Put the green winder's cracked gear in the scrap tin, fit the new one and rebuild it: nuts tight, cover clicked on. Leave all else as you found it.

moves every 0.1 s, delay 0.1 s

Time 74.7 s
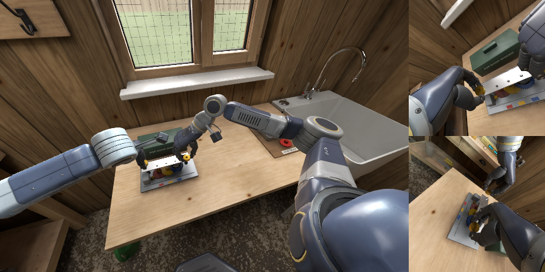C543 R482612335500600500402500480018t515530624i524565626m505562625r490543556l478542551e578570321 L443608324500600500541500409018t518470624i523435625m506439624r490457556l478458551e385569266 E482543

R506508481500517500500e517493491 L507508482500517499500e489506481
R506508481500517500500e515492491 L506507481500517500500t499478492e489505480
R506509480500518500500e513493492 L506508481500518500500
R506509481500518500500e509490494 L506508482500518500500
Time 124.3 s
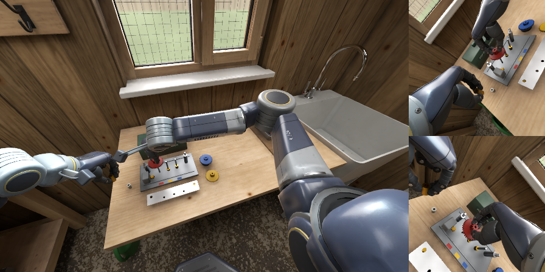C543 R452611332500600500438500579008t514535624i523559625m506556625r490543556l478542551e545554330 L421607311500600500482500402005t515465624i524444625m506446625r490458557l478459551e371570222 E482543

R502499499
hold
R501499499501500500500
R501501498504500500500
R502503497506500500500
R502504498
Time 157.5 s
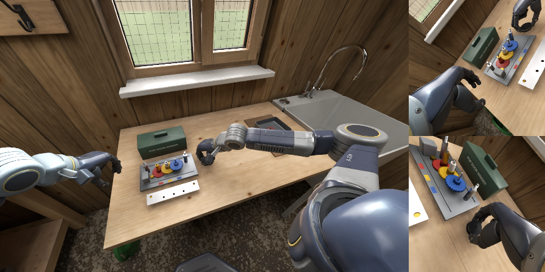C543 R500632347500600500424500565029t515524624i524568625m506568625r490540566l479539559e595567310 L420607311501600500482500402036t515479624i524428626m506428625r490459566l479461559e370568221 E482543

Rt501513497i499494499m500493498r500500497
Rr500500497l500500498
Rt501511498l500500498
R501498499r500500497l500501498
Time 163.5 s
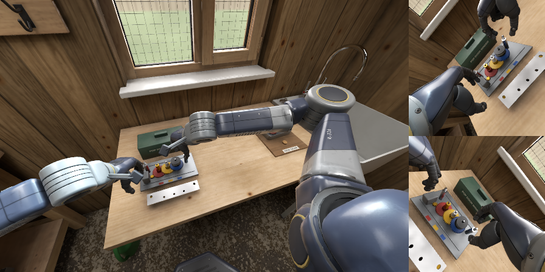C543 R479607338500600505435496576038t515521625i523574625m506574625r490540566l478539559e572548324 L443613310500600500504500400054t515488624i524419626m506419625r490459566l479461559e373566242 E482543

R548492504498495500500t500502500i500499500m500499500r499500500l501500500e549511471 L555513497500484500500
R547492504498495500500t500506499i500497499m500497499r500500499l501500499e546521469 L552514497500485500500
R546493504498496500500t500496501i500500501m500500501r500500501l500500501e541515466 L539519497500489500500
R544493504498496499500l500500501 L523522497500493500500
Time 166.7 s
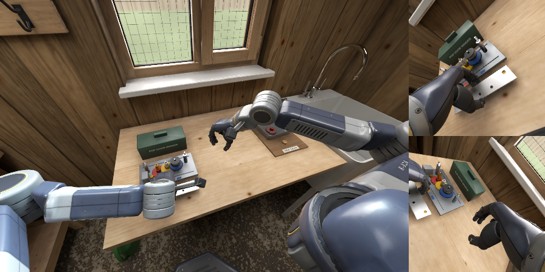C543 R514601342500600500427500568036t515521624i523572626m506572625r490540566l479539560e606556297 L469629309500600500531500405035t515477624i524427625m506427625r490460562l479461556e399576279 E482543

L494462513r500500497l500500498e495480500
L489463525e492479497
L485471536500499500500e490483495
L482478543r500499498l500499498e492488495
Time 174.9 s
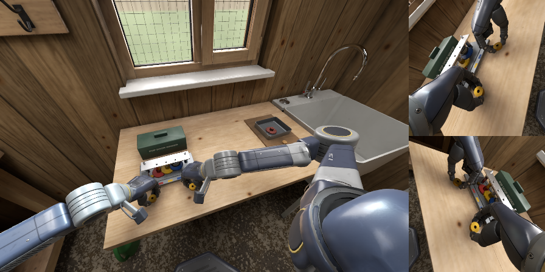C543 R488632315500600500414500551018t515530624i524565625m506562625r490540564l479539557e588573315 L450632304500600500461500408018t515471624i524436626m506438625r490460563l479461557e374584235 E482543

R500477501t502518494 L500475501
R498467505500498500500m500491497r500500497l500500498 L498465506500499500500m500508497r500500497
R496465512500495500500l500500498 L495463512500495500500r500499497l500500498e499477516
R494470519499492500500 L492468518500491500500e500477518
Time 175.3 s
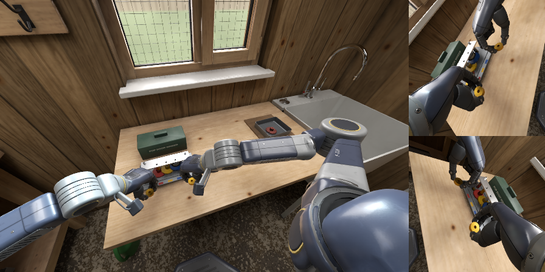C543 R487623317500600500413500550018t515530624i524565625m506562625r490540561l479539554e588567316 L450623305500600500462500407018t515471624i524437626m506438625r490460561l479460555e374579238 E482543

R493478523499488500500r500501497l500501498 L491476523500487500500r500499497l500500498
R491484526500485501500 L489481527500484500500
R490487529500483501500e493500506 L488484530500483500500
R490489531500483500500e487504509 L487486531500482500500r500499499l500499499
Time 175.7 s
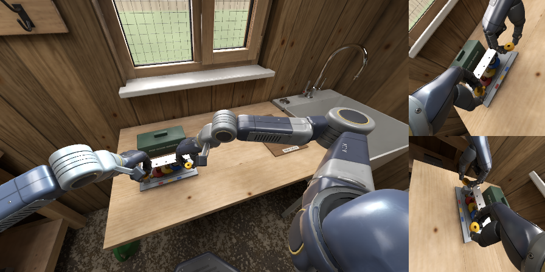C543 R483612329500600499405500531018t515530624i524565625m506562625r490541557l479540552e587560317 L445610317500600500484500401018t515471624i524437626m506438625r490459557l479460552e375571246 E482543

R490490531501484500500r499501499l500501499e484509510 L487488531500483500500
R491494527501486501500e484510509 L489495526500486500500
R493500522500488500500 L492505518501490501500r499499499l500499499
R496503514500492500500r500502499l500501500 L496510508501495501500
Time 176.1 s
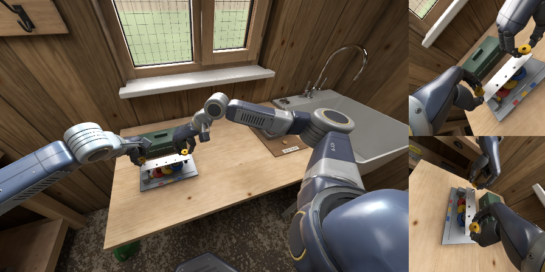C543 R479609342500600500400500508018t515530624i524565625m506562625r490541556l478541551e580564320 L439608330500600499507499400018t515471624i524437626m506438625r490458557l478459551e378567255 E482543

L499505502
R500499500
R501499499501500500500
hold
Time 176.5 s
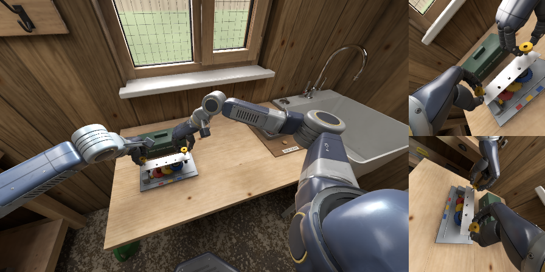C543 R478610344500600499400500503018t515530624i524565625m506562625r490543556l478542551e578566322 L439610331500600500510500400018t515471624i524437626m506438625r489458556l478458551e379568257 E482543

L500500499
hold
hold
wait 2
R500499499
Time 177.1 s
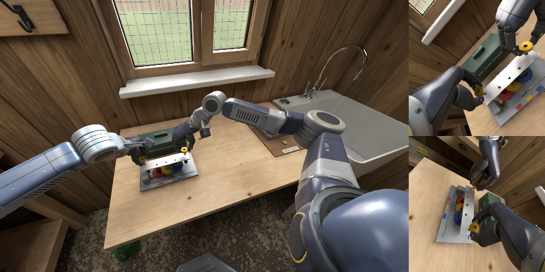C543 R478610345500600500400500503018t515530624i524565625m506562625r490543556l478542551e578566322 L439610331500600500510500400018t515471624i524437626m506438625r489458556l478458551e379568257 E482543

hold
L501499499
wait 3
R500500499 L501500499
R500502500 L501502499
R500504500 L500504499
R500504499 L500505499
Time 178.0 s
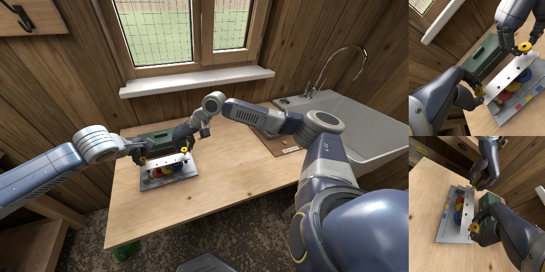C543 R478611345500600500400500503018t515530624i524565625m506562625r490543556l478542551e577566322 L439611331500600500510500400018t515471624i524437626m506438625r489458556l478458551e379569257 E482543

R500505499 L500505499
R500505499 L501505499i497514495m500507497r500499500
R501504499 L501504499
hold
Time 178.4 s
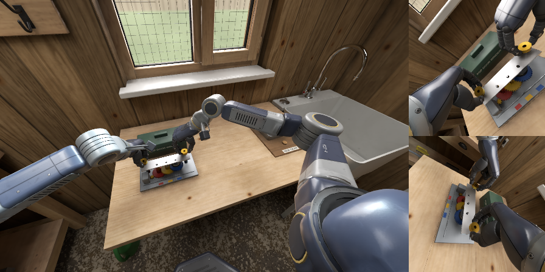C543 R478613345500600500400500503018t515530624i524565625m506562625r490543556l478542551e577568322 L439613331500600500510500400018t515471624i524437626m506438625r490457556l478458551e379570257 E482543

L501500499
hold
hold
R500500499500516500500t502522493i498487496m500491497 L501499498500516500500t504477492i498514495m499508496
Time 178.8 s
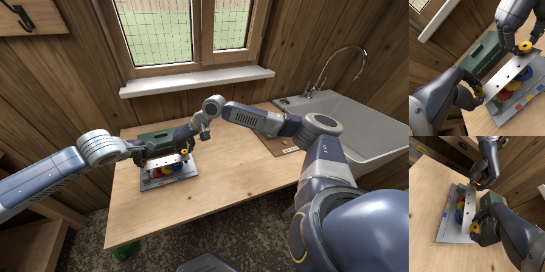C543 R478614345500600500400500503018t515530624i524565625m506561625r490543556l478542551e578568322 L439614331500600500510500400018t514471624i523437626m506438625r490457556l478458551e379571257 E482543

R500500499500532500500t502524492i498485495m500490496e507476498 L501499498500532500500t504475491i498516494m499509496e491502481
R501500499500537500500e502474500 L501499498500537499500t504474491m500510496e492499483
R500500499500537499500t503525491e494483503 L501499499500538499500e495500489
R500500499500538499500 L501499499500538500500
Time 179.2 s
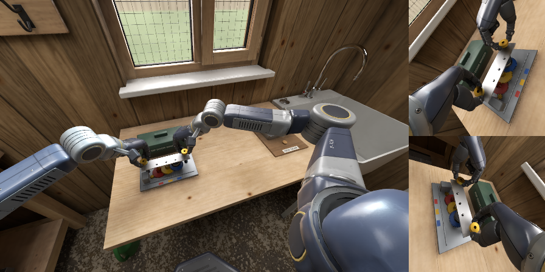C543 R478613345500600500411500547018t513530624i524563625m506561625r490543556l478542551e580560321 L439613332500600500465500406018t514470624i524437626m506438625r490457556l478458551e376570251 E482543

R501500499500541500500t505525491 L501499498500540500500
R500500500500543500500 L501499498500543500500
R500500500500544500500e462494513 L501499498500544500500e512509522
R500500500501545500500 L501499498500545500500
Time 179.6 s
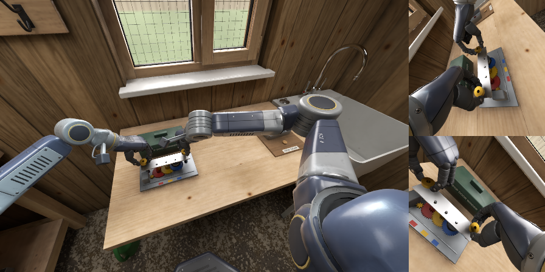C543 R478613345500600499456501590018t513529624i524563625m506561625r490543556l478542551e571555325 L439613332499600500417500444018t514470624i524437626m507438625r490457556l478458551e378575252 E482543

R500500500501546500500e453498510 L501499498500546500500e519499533
R500500500500538500500t504518494i498491497m500494497 L501499498499538500500t503482494i498512496m499507497
R500499500500508500500t502506499i499498499m500498499 L501499498499508500500t501495499i499503499m500502499
R500499500500478500500t501500500i500502500m500501500e522499497 L500499497499477500500t500501500i500499500m500499500e489500483
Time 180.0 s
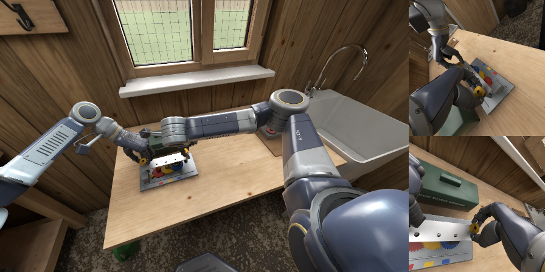C543 R478613345500600500510500599018t512528624i524562625m506561625r490543556l478542551e553554329 L439613332500600500400500498018t514471624i524437626m506438625r490457556l478458551e385575264 E482543

R500499499499459500500t501499500i501503500m500503500 L500498497500459501500t500502500i500497500m500497500
R500499499499451500500t500498499i501504500m500504500e547503488 L500498498500452501500t501503500i500496500m500497500
R501499499500453500500t500497499i500505500m500505500e540501487 L500499499500453500500t502503500i500495500m500496500
R501499499500457500500t501494500i500507500m500509500r500499502l500500503e531500488 L500499500501457500500t501505500i500493500m500493499r500500503l500501501
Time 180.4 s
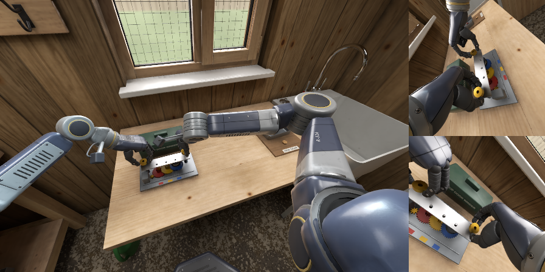C543 R478613345501600500451501587025t513525624i524566625m506564625r490543556l478542551e568554326 L439613331500600499420499440025t514474624i524433626m506433626r490457556l478458551e378575254 E482543

R500500499500460501500t501496500r500498506l501498505 L500499499501460500500i500495500m500493499r500501504l501502505
R500499500500462501500i500503500m500504500r500498504l501497506e517512493 L500499499500461499500m500496500r501504505l500501504e499493500
R501498500500463501500t501500500r500498506l500499503 L501499500500462499500r500502506l501501506
R501499500500462501500r500499505l500500502 L501500500500462500500m500501500r500500504
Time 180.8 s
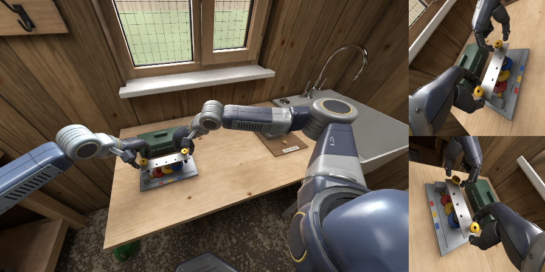C543 R478613345501600500410501544036t514521624i524572625m506572625r490541561l479540556e578556322 L439613331500600500469500405036t514478624i524428626m507427625r490460561l478460555e376569250 E482543

R500499500500460500500l500500502e490535504 L500499500500461500500i500501500r500499503l501501504e510490523
R500500499500459500500e481538506 L500499499500460500500r500500502l500500502
R500501499500457500500r500500501 L501500499500456500500
R500501499500453500500t500501500m500499500r500500501l501499501 L501500500500453500500t501499500i500503499m500501500r500501501l500500501
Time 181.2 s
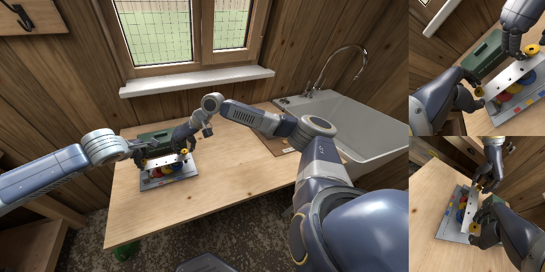C543 R478613345500600500401500484036t515521624i524572625m506572625r490540565l478540558e575570323 L439613331500600500528500404035t514478624i524428626m506428625r490459565l479461559e380565259 E482543

R500500499500460500500t500509500i499491500m500491500 L500500499500460500500t501490500i500512499m500510500e526499534
R500500499501472500500t500511500i499489500m500489500 L500501499499472500500t500488500m500512500
R501500498501485500500t500511500i500489500m500490500 L500501498499484500500t500494500i500502500m500505500
Rt501501499i500501499m500501499 Lt501493498i499501499m500500499r500500499l500500499
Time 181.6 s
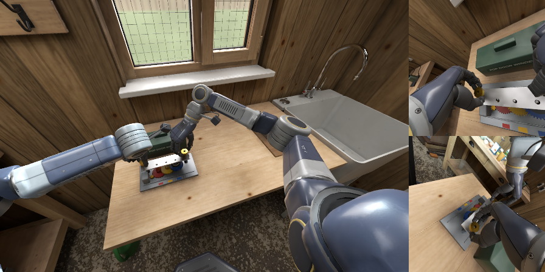C543 R478613345500600500423500436021t515528624i524565626m506564625r490540566l479539559e562573326 L439613331501600500573500431021t514473625i524437626m507436626r490460566l478461560e390565272 E482543

R501500499500499500500t502511496i499497498m500498497r500500498l500501498 Lt503484494i498506497m499503497r500500497l501500497
Rt503520493i498493497m499493496r500500497 Lt503478492i498511496m499508496
R501500499500501500500t502516495i499493498m499493497l501500497 L500499500500501501500t502482494i499510497m500506497r500500497l501499497
R500499499501516499500t502514496i499492498m500492498r500500497l501500498 L500499500500516500500t503479493i498513496m500508497r500500497l501499497
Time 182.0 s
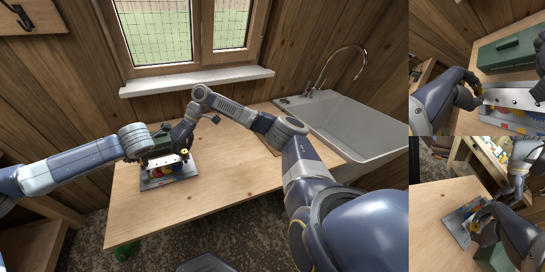C543 R478614345499600500424499435019t514531623i524566625m506564624r490540564l479540557e561573327 L439614331500600500574500433019t515470624i523435625m506437624r490460563l479461557e391566274 E482543

R500499499501537499500r500500497l501501498e531500491 L500499500500538500500t503478492i498514496m500508497e473498470
R501500499500547500500r500500497l500500498 L500499499501549500500t503477492i498513496r500500497l500500498
R501500499500548501500r500500497l500500498e532491489 L501499499501551500500r500499497l500500498e472503457
R500500499500545500500t502517495i499491498m499492497r500500497l500500498 L501499500500548499500l500500498e479498463
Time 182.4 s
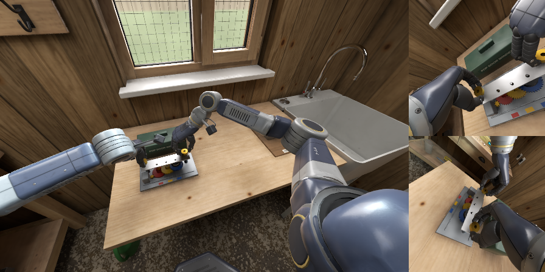C543 R478614345501600500401501484019t515530623i524565625m506564625r490540561l479540555e572573324 L439614331500600500527500404018t515470624i524436625m506437624r490460560l479460554e382565263 E482543

R500499499500541500500t502515496i499492498m499493497l500501498 L501499499500544499500e486497472
R500500499500539501500r500501498l500501498e504489499 L501500499501541499500r500499498l500499498
R500500500500538501500t502516495l500501498 L501499499501540500500
R500499500500538500500t503519494i498492498m500493498r500501498 L501499499500539500500
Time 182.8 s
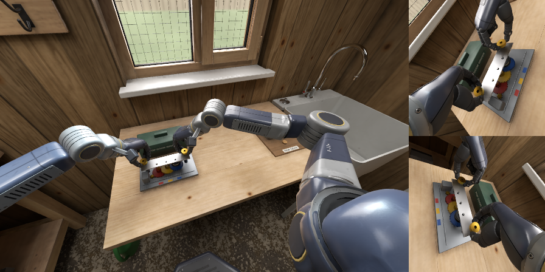C543 R478613345500600500411500545019t514529624i524564625m506563624r490540558l479541552e579565321 L439613332500600499462499408018t514470624i524436625m506437624r490459557l479459552e376565251 E482543

R500500500500539500500t503522492i498491497m500492497r499501499l500501499 L501500499500540500500t504483495i499511497m500505498r499499499l500499499
R500500500500542500500t503523492i498490497 L501499499500543500500t504484495
R500500500500544500500r500502499 L501499499500546500500t504480493i498512496m500507497r499498499e513511523
R499500501500547500500 L501500499500550500500t503482494i498511496m500506498
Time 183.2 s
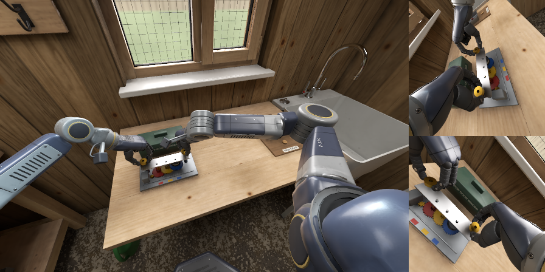C543 R478613345500600500446500584018t514530624i523564625m506562624r490541557l478542551e572562325 L439613332500600499419499441019t515470624i524436625m506437624r490458556l478458551e377572253 E482543

R499500501500548499500t503520493i499492497m500493497e449498512 L501500498500550500500t502484495i498510497m500505498e523499538
R500499501500523499500t502509498i500497499m500497499r500499500 L501499498500523499500t501493498i500504499m500502499r500501500
R500499501500489499500t501500500i500501500m500501500 L501499498500487500500t501500500i501499500m500499500
R501498500500466500500t502499500i500503500m500502500e533501493 L501498498501464501500t500502500i500498500m500498500e483498473
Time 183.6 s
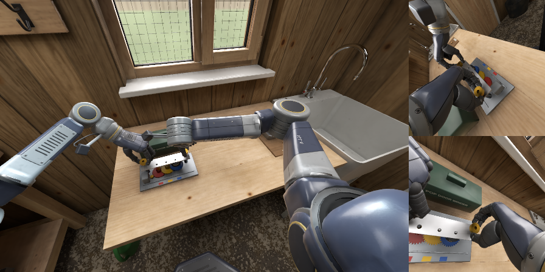C543 R478613344500600500495500600020t513528624i523563624m506562624r490542556l478542551e557561328 L439613331501600499400501492020t514471624i524436625m506437624r490457556l478458551e385573264 E482543

R501499500500455500500t501499499i500505500m500504500 L500498498501453501500t501503500i500496500m500497500
R501499500500454500500t500498499i500505500m500504500e538504487 L500498498500452500500t501503500i500495500m500496500
R501499500500458500500t500496500i500505501m500507501r500498502l500499503e529498489 L500499499500456500500t501505500i500495500m500494500r500501502l500501503
R501499500500461500500r500499506 L500499500501459500500m500494500r500501506
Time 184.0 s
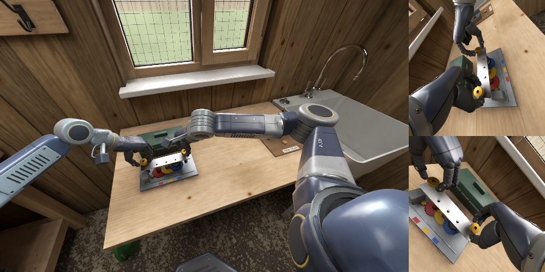C543 R478613345500600500436500577027t514525623i523568624m506566624r490541556l478542551e573562324 L439613331500600499427499431028t515475624i524431625m506432624r490458556l478458551e377571252 E482543

R501499500500461500500i500502501r500500505l501498506 L501499499501460500500m500497501r500501505l501502506e498485498
R501499500500461501500i500501500r500500504l500499503 L501499499500460500500l501501503
R501499500500461501500t501499500i500501500m500501500l500500503 L501499499500459500500r500500502
R501500499500459500500r500500502l500500502 L500500499500457500500i500499500r500500502l500500502
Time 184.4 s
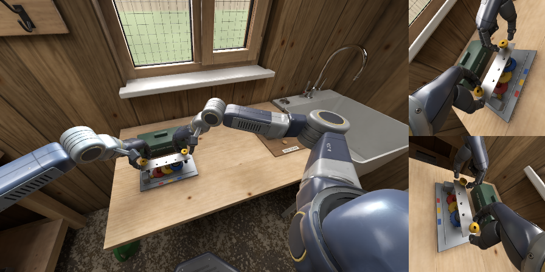C543 R478613345500600500404500528034t514522624i523571625m506571625r490540562l478540556e579565321 L439613331500600499480499402034t515478624i524429625m506428625r490459561l479460556e376564251 E482543

R500500499500457500500r500500502 L500500500500454500500e517492533
R500500499500455500500 L500499500500452500500r500500502
R500500499500454500500t500503500i500497500m501497500r500500503l501499502 L500499500500452500500t500498500i500502500m500503500r500501503l501501502e530498542
R500500499500463500500t500511500i500489500m501489500 L501501499500462500500t500489500i500511500m500512500
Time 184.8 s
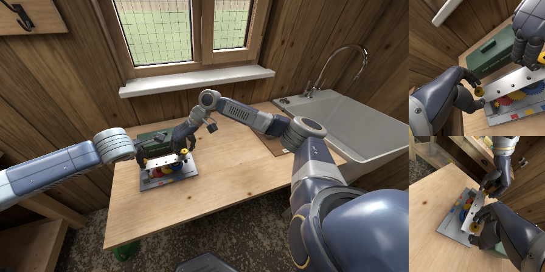C543 R478613345500600499407500462035t515522624i523571625m506572625r490540564l478540558e571572324 L439613331501600500548500413035t515478624i524428625m506428625r490459564l478460558e383561264 E482543

R500500499501476500500i500489500m500488500 L500501498500475501500m500512500r500500502
R501500498501488500500t500505500i500498500m500499500 L500500497499487501500t500490500i499509500m500505500l500500501
Rt500503499i499499499m499500499r500500499l500500499 L501500498499495500500t500499500i499501500m500502499
R501501499t501513495i499495497m500496496r500500497l500500497 Lt501489497i498506498m500506497r500500498l500499499e501498502
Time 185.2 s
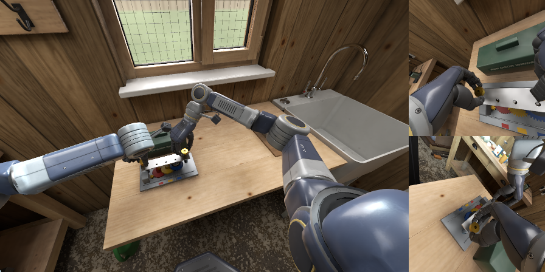C543 R478613345500600500424500435023t515528625i524566626m506565626r490540566l479539560e561573327 L439613331500600500574500433021t515471625i525435626m506436626r490460566l479461560e391561274 E482543

R500500499500500500500t502521492i499489496m499489495 Lt502480493i498511496m499511495r500500497l501500497
Rr500500497l501500497 Lt503477491i498513495m499513494
R500499499t502521493i498488497m500488496r500500497l501501497 Lt503476491i498515495m499514494r500500497l501500497
Lr500500497
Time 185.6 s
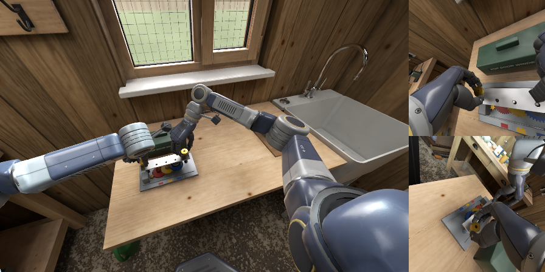C543 R478614345500600500424500435019t516531623i524565625m506565624r491540563l479539556e561573327 L439613331500600500575500433018t515470624i524436625m506437625r490460563l479461557e391561274 E482543

R500499499500510500500r500500497l500500498 L500499499500511500500l501500498
R500500499501532500500r499500497l500500498e528501492 L500500499500532500500m500513495r500500497l500500498e478498474
R501500499501546500500 L500500498500546500500
R501500500500548500500r500501497l500501498 L500499498500547500500r500499497l500500498e472503460
